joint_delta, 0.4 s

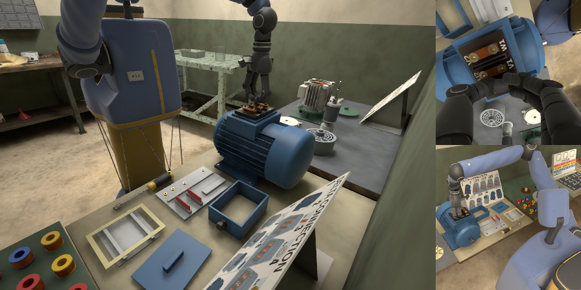R joints 127 1 -107 97 -69 35 25, 650 206 267, 0 0 -100, -95 31 1, 0, tips 0 -12 159, 15 -1 156, -15 13 162. Torso joints 506. Camera 1155 -418 534, -65 57 -51, 65 76 2

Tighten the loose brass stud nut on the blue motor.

R500496501505502497780501t500522483i500492493m500475485
